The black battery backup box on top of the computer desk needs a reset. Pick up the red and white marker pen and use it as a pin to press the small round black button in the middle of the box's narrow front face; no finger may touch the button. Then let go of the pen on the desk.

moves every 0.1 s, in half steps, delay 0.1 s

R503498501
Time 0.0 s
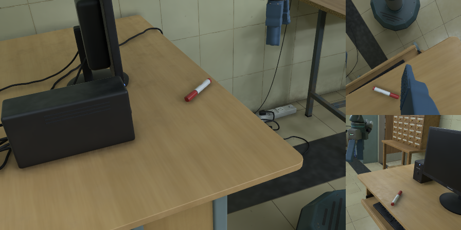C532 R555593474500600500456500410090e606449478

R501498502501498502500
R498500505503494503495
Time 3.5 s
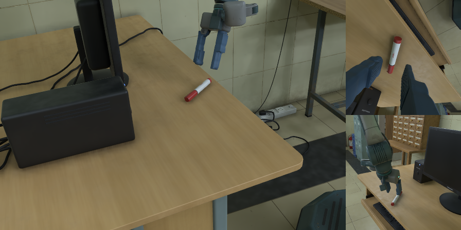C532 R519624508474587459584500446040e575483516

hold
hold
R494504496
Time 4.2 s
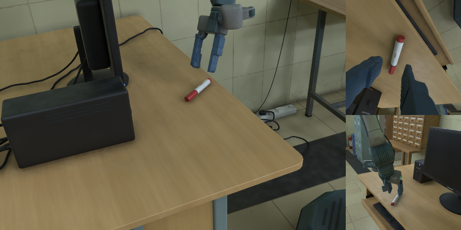C532 R515627507474587459584500446040e572486516

R481548479
R490536487
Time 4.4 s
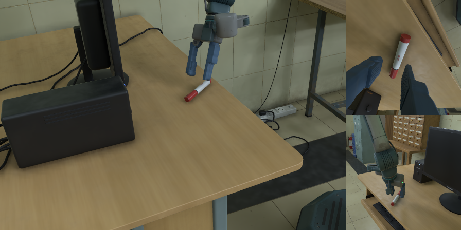C532 R512633504475587458585499447040e569491515

R494522491
hold
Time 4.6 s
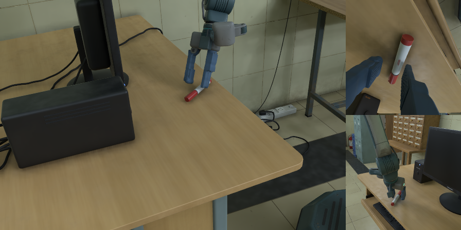C532 R510637503475587458585499447040e566495514

hold
R503498501
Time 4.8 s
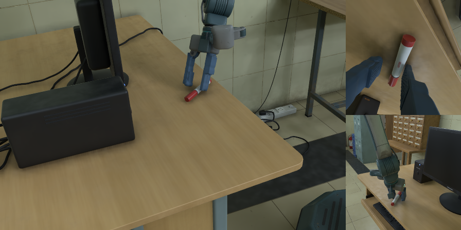C532 R510638502474587458585499447040e565496514

hold
hold
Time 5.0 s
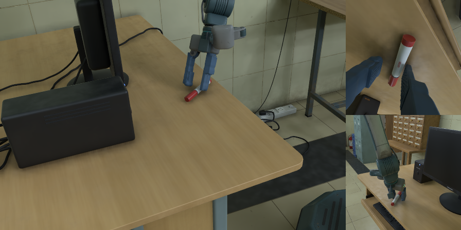C532 R510638502474587458584500446040e565496514

hold
hold
R503496501
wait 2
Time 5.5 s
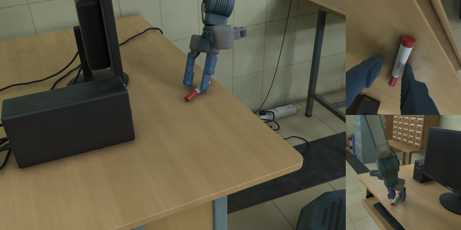C532 R510638503474587458584500446040e565496514

hold
R502498499500500500460
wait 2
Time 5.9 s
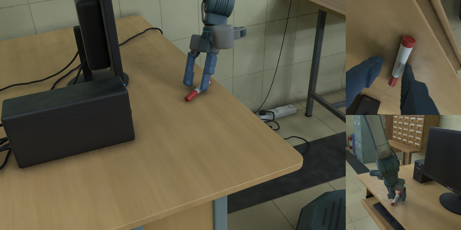C532 R510638503474587458584500446040e566496514

hold
hold
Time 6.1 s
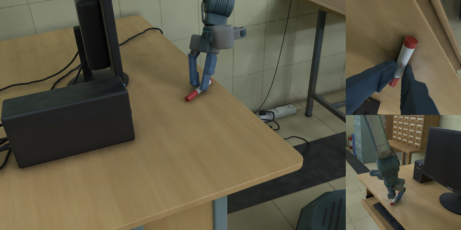C532 R510638503474587458584500446014e566496514

hold
R502490499
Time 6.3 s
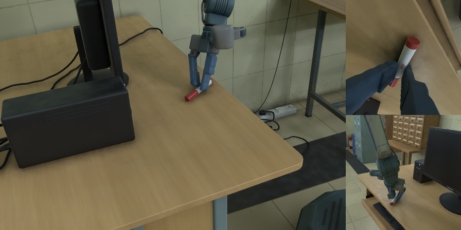C532 R510638503474587458584500446013e566496514

R502478499
R498462490499504503500
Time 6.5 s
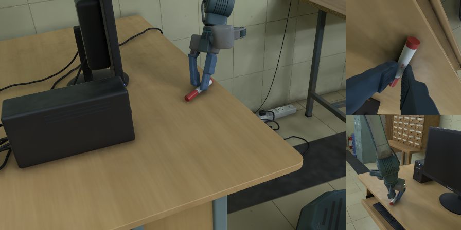C532 R510638503474587458584500446012e566496514

R490448476499514503500
R481446458499524503500
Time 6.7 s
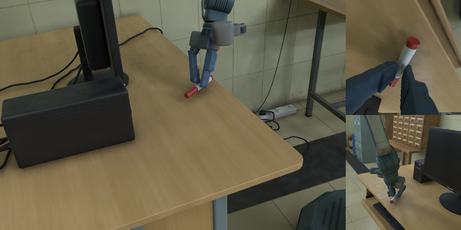C532 R509634502473587459584500445012e567493513

R471460443497530503500
R465478432497536503500
